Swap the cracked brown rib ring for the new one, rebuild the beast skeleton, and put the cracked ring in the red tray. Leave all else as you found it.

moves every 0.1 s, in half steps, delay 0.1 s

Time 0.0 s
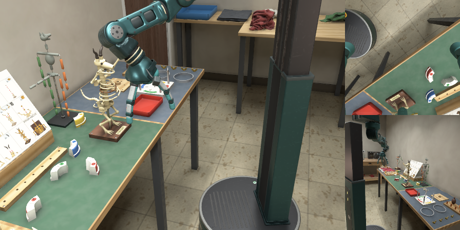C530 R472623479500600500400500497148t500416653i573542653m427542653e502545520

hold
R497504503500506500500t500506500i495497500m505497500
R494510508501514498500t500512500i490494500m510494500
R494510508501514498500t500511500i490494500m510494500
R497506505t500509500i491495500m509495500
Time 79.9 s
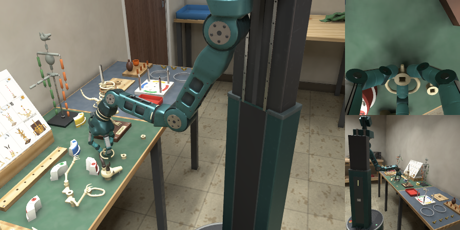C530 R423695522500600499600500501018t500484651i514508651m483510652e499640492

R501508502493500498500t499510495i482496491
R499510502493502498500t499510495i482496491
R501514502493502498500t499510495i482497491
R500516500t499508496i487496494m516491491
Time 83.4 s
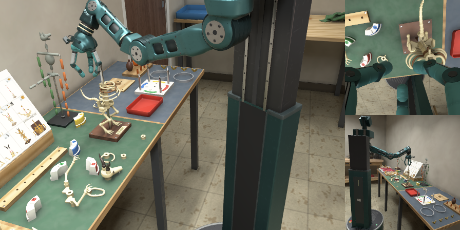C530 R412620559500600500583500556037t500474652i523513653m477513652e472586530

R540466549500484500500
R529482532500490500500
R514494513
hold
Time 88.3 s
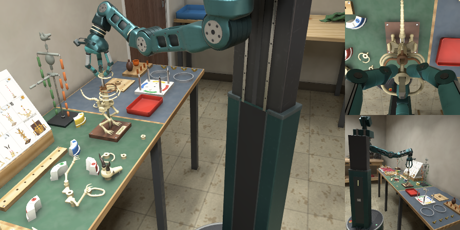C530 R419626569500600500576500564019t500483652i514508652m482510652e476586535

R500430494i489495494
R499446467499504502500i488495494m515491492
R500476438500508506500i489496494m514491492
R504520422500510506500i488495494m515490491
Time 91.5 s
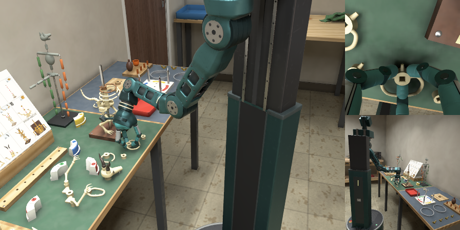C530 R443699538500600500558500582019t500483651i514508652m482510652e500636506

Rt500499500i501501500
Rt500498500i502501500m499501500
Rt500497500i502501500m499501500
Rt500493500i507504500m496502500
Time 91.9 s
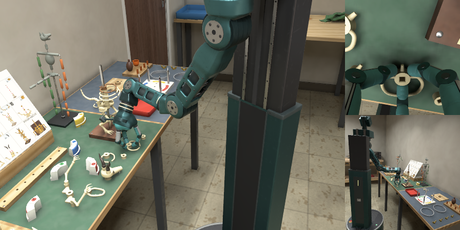C530 R443699538500600500558500582024t500481651i516509652m480512652e500636506

Rt500494501i507504500m495503500
Rt500495501m497502500
Rm499500500
hold
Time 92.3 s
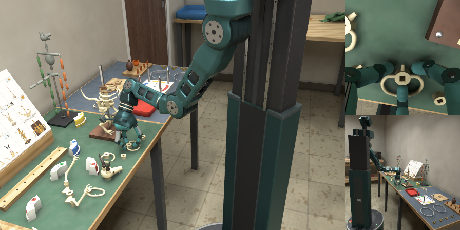C530 R443699538500600500558500582037t500474652i523513652m476514652e500636506

hold
R500478500
R499454498
R495432495500502500500
R489418489500506500500
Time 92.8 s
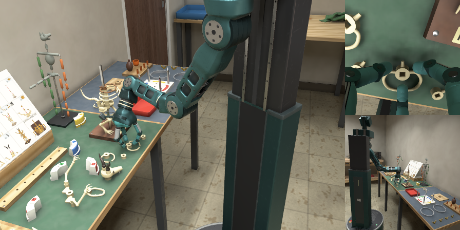C530 R443693537500600500558500582037t500474652i523513652m476514652e500636506

R482406486502508501500
R475400484502510501500
R468398488501510502500
R461400494501510502500
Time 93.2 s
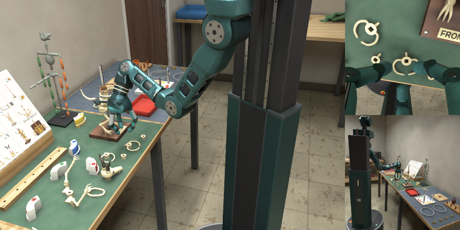C530 R439673535499600502563499578037t500474652i523513652m476514652e497634506

R454404504501510502500
R450406515499512502500
R449410526498510501500
R449412534498508501500
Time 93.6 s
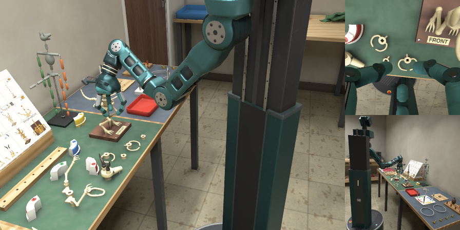C530 R428650537497600502569501572037t500474652i523513652m476514652e486624512

R453414542500508500500
R457412547500506500500
R462412552500506500500
R467414554
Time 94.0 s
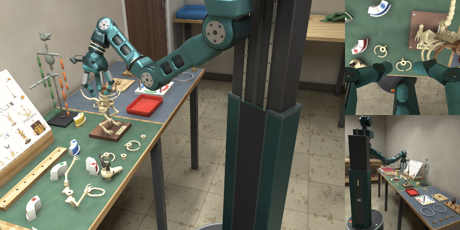C530 R419634545498600501572501569037t500474652i523513652m476514652e476607522

R475416561499504498500
R485422568499504498500
R505440573499506498500
R519460571500506500500
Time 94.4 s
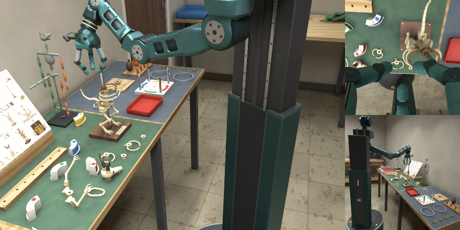C530 R415617559499600500574500567037t500474652i523513652m476514652e472586531

R523478556500504500500
R518490537500502500500
R509498516
hold
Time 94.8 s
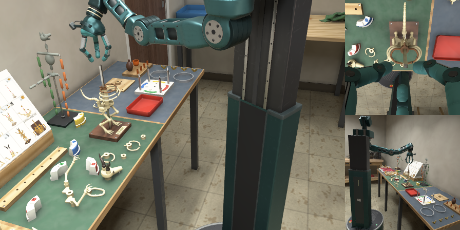C530 R419613569500600500576500565037t500474652i523513652m476514652e475579536

hold
hold
R499512498
R499526498
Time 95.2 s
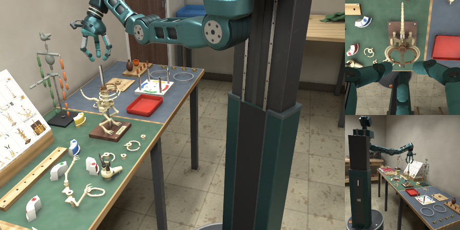C530 R419613569500600500576500565037t500474652i523513652m476514652e475580536

R499542498
R500554500
R500562500
R502562499
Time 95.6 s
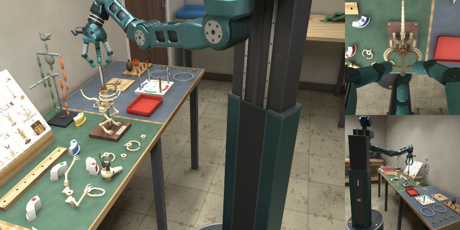C530 R419624569500600500576500565037t500474652i523513652m476514652e476586535

R502562499
R500562500
R500562500
R500558500
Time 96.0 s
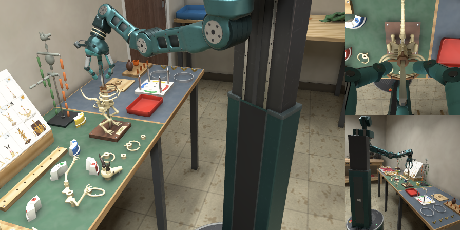C530 R419636569500600500576500565037t500474652i523513652m476514652e477592533

R500548500
R500532500
R500516500
hold
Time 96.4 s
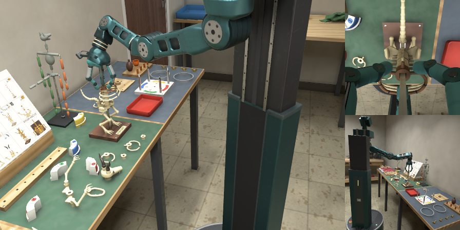C530 R419645569500600500576500565037t500474652i523513652m476514652e478594533

hold
Rt500502500i498499500m502499500
Rt500505500i496498500m504498500
Rm504498500
Rt500505500i496498500m504498500
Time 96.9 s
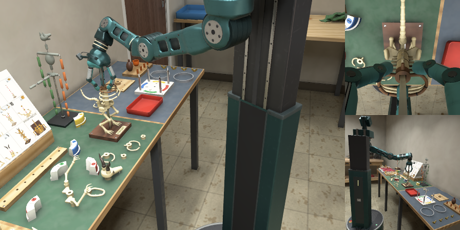C530 R419645569500600500576500565031t500477652i521512652m479512652e478594533

Rt500505500i496498500m504498500
Rt500505500i496498500m504498500
Rt500499500i496498500m504498500
Rt500504498i495497497m505497497
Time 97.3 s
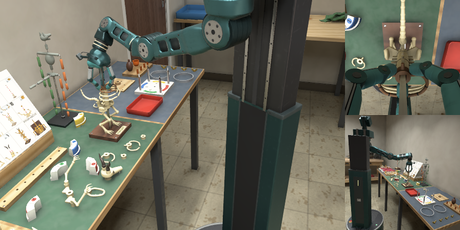C530 R419645569500600500576500565023t500482653i517510653m482511653e478594533

Rt500511494i487492492m514492492
Rt500514493i484491490m517490490
Ri486492492
hold
